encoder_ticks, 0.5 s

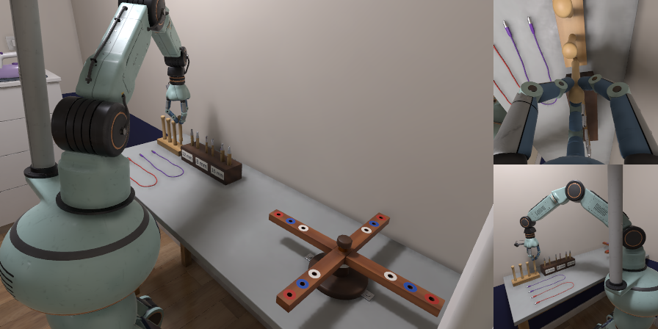R joints -40 42 77 -5 56 82, 450 381 149, 0 0 -100, 77 -64 0, 7, tips 0 -11 145, 10 6 145, -10 6 145. Torso joints 287. Base. Camera -256 -682 575, 65 62 -44, 70 -71 3
1598,2520,2923,1987,2690,2981,7,0,-11,145,10,6,145,-10,6,145,287,0,0,2048

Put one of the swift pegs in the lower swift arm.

1596,2506,2918,1988,2710,2980,33,0,17,125,-25,-15,112,25,-14,112,287,0,0,2048
